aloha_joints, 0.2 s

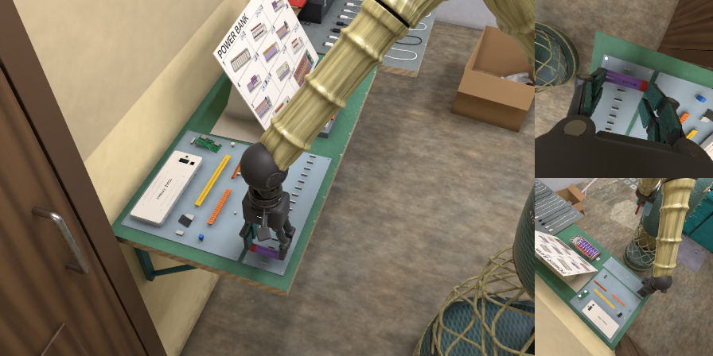R joints 141 -8 23 97 -13 -44 -42, 732 55 49, 0 0 -100, 96 -27 0, 64. Torso joints 520. Camera 650 665 926, 8 -67 -74, -100 -9 -3
[2.454, -0.147, 0.410, 1.690, -0.219, -0.773, -0.734, 0.57, 0.520]

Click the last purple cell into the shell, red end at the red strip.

[2.495, -0.101, 0.400, 1.730, -0.229, -0.787, -0.756, 0.48, 0.520]
